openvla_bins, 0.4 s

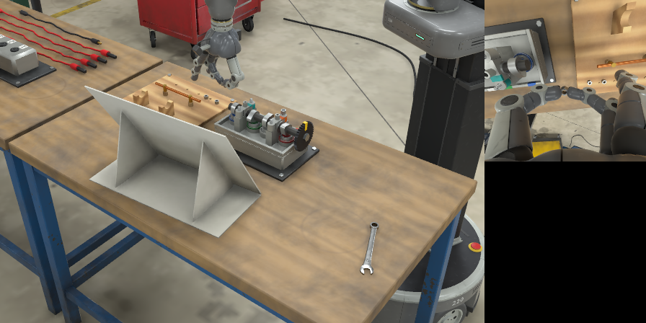R -56 -226 1810, 0 81 59, -65 -44 61, 8, tips 0 -18 157, 30 98 175, 0 13 159, -30 100 174. Base. Camera 1803, -1 -81 -58

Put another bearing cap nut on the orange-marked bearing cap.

167 144 65 127 85 97 0 128 128 128 128 127 128 128 128 128 128 126 129 128 128 128
